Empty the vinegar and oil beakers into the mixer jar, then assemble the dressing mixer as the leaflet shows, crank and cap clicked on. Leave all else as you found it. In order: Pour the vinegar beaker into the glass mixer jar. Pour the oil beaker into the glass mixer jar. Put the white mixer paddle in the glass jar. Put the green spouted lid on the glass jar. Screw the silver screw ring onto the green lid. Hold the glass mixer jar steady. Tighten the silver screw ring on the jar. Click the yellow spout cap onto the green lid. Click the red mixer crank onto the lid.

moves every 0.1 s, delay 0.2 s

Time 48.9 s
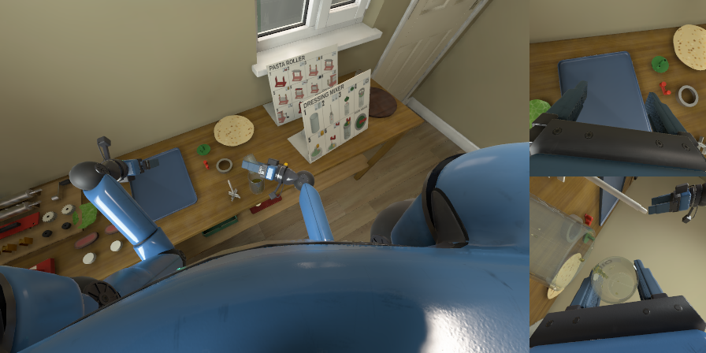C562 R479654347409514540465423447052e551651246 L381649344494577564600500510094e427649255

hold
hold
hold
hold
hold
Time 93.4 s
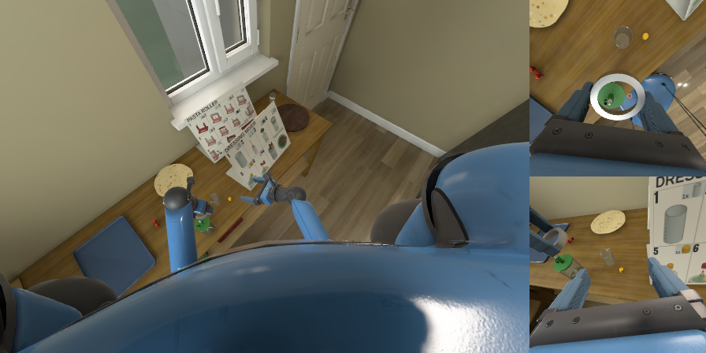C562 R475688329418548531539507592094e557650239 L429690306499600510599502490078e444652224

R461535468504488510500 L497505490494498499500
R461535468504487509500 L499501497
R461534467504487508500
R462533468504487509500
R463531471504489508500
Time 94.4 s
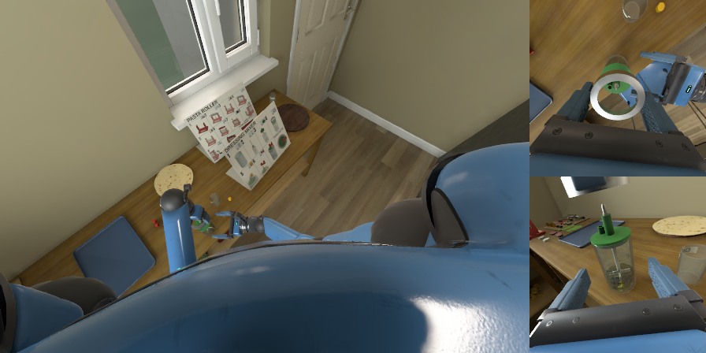C562 R435720301402521502502501600094e538652266 L427693300500600500600500493078e445652225

R477504500
R484503501
R491502500
hold
hold
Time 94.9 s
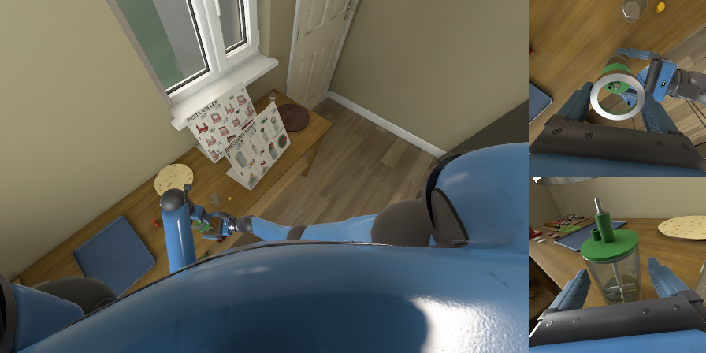C562 R424722301402521501502501600094e525649273 L427693300500600500600500493078e445652225

hold
hold
L498512500499500493500
L497523500499500485500
L496526500499499482500
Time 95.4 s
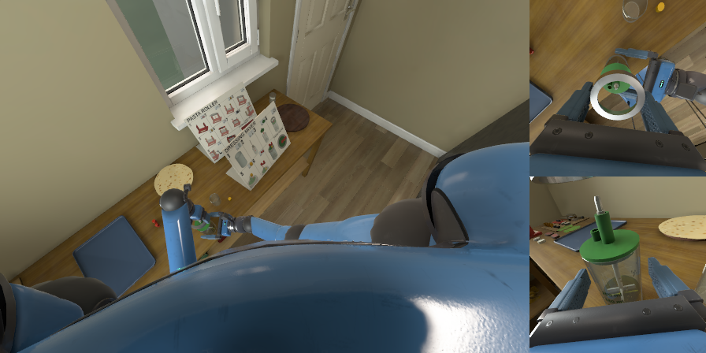C562 R424722301402521501502501600094e525649273 L426695301504600499600496493078e445652226

L496524500500500483500
L498519501500500490500
L500514500
L505507499500500500500
L508502498500500501500
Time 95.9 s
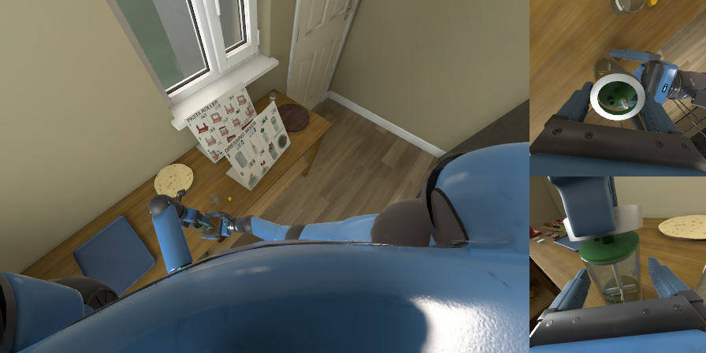C562 R424723300402521501502501600094e525648273 L425707301527596498596473494078e445652230

L506502499500500507500
L503504500501500512500
L501504500501500514500
L500503500501500513500
L499504500501500510500
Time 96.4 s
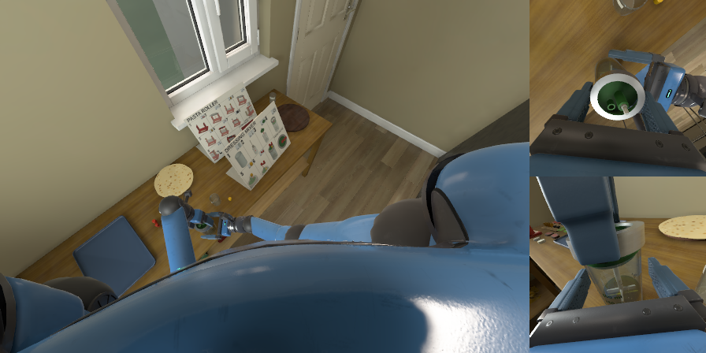C562 R424722301402521501502501600094e525649273 L428709300512599499599488494078e446652225

L498504500501500507500
L499503500501500504500
hold
hold
R500500500500500500462
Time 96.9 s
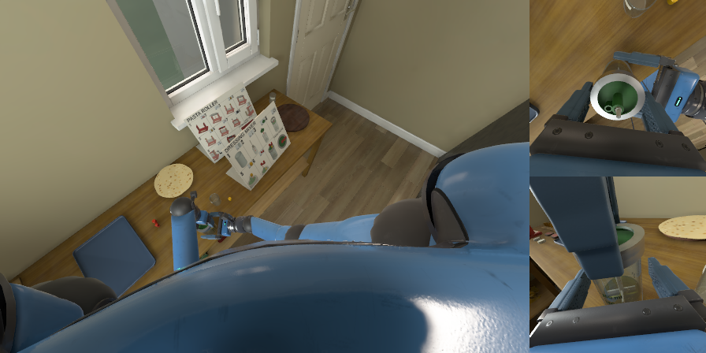C562 R424722301402521501502501600094e525649273 L427710301500600500600500493078e445651223

hold
hold
hold
hold
hold
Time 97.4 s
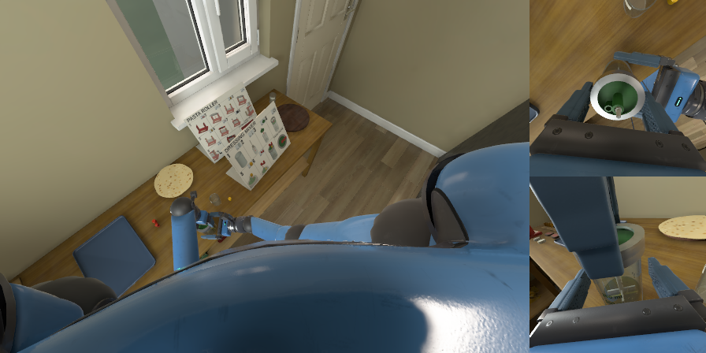C562 R424722301402521501502501600081e525649273 L427710301500600500600500493078e445651223

hold
hold
hold
hold
hold
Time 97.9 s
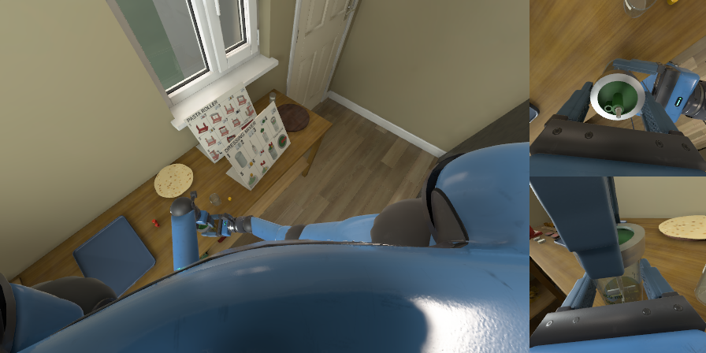C562 R424722301402521501501501600069e525649273 L427710301500600500600500494078e445651223

L499501500500521501500
L499501500500543501500
L499501500500550501500
L499501500500550501500
L499501500500551501500
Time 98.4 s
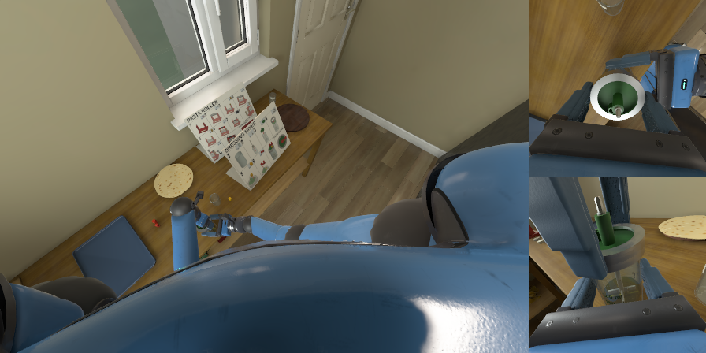C562 R424722301402521501502501600069e525649273 L427710301500600500584500446078e445651223

L499501500500551501500
L499501500500550500500
L499501500501550500500
L499501500501551500500
L499501500501551500500
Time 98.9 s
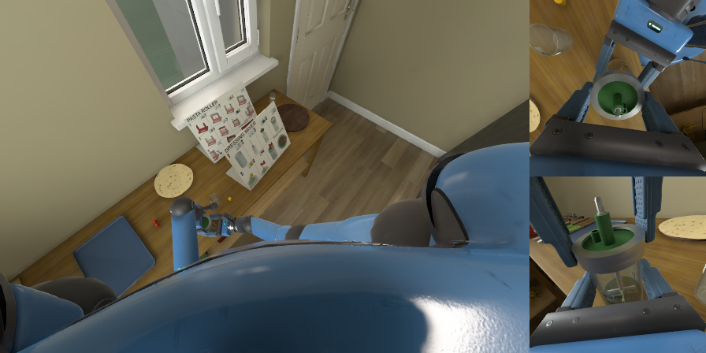C562 R424722301402521501502500600069e525649273 L427711301500600500505500400078e445651223

L499501500501550500500
L499501500501550500500
L500501500501551500500
L500501500500551500500
L500501500500550500500
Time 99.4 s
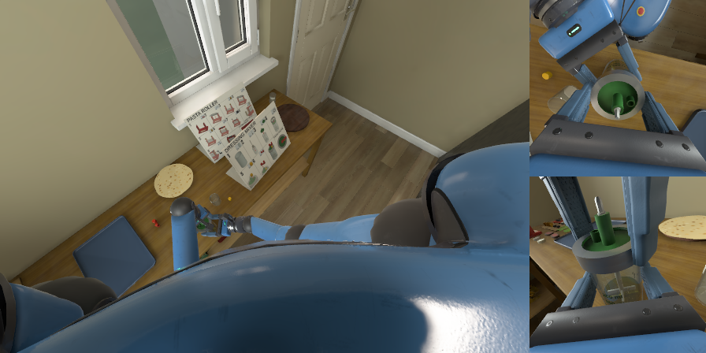C562 R424722301402521501502500600069e525649273 L427711300500600500420500439078e445651223

L500501500500550500500
L500501500500550499500
L499501500500550499500
L500501500500550500500
R500500500 L500501500500550500500
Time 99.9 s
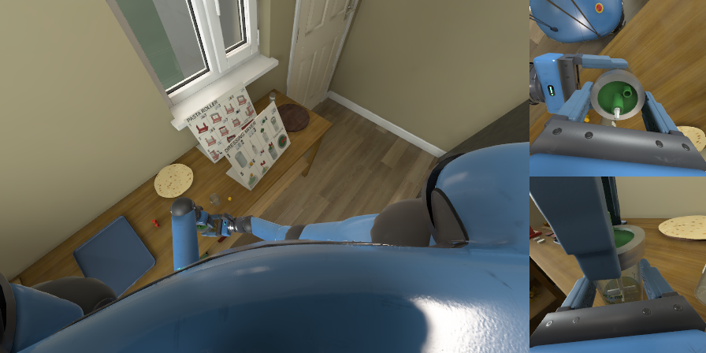C562 R424722301402521501502501600069e525649273 L427711301500600500405500530078e445651223

L500501500500550500500
L500501500500550500500
L500501500500550500500
L500501500500550500500
L499501500500550500500
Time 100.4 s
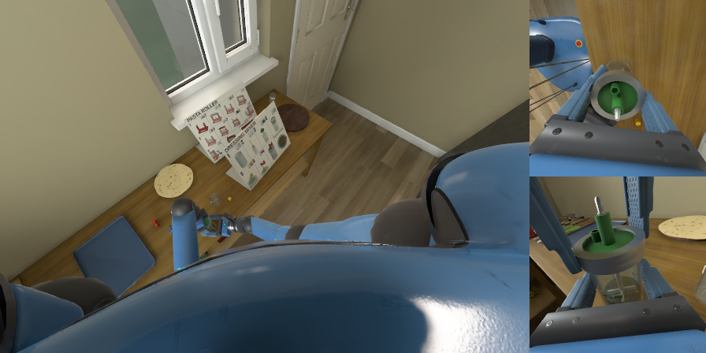C562 R424722301402521502502500600069e525649273 L427711301500600500469500595078e445651223

L499501500500551500500
L500501500500550500500
L500501500500550500500
L499501500500550500500
L500501500500547500500
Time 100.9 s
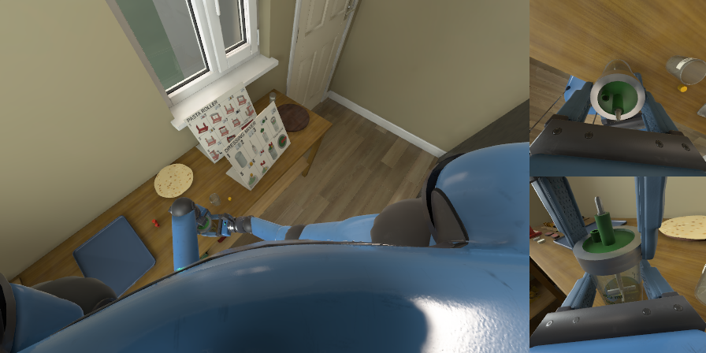C562 R424722301402521501502500600069e525649273 L427711301500600500560500580078e445651223

L500501500500529500500
hold
hold
L499501500500500500500
hold
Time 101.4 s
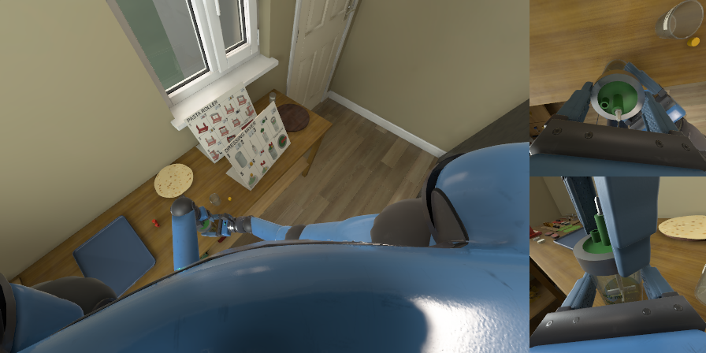C562 R424722301402521501502500600069e525649273 L427711301500600500589500546078e445651223

hold
hold
L500500500500500500500
hold
hold
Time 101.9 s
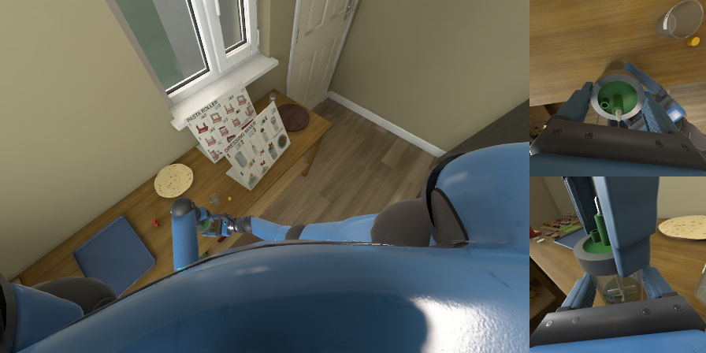C562 R424722301402521501502500600069e525649273 L427711301500600500589500545078e445651223

hold
L500500500500500500512
hold
hold
hold
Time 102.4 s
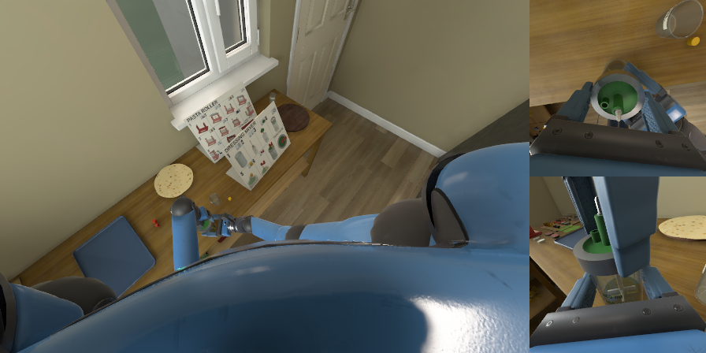C562 R424722301402521501502500600069e525649273 L427711301500600500589500545078e445651223

hold
hold
L499500500500494500500
L499500500500475500500
L499500500500457500500
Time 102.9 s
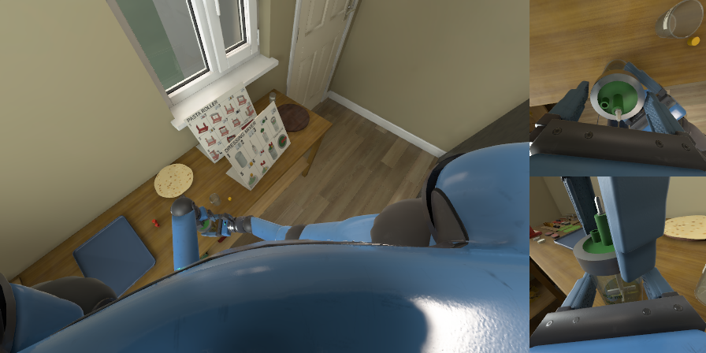C562 R424722301402521501502501600069e525649273 L427711301500600500588500548090e445651223

L500500499500449500500
L500500499499448500500
L500500500499448500500
L500500501500447500500
L500500500500448500500
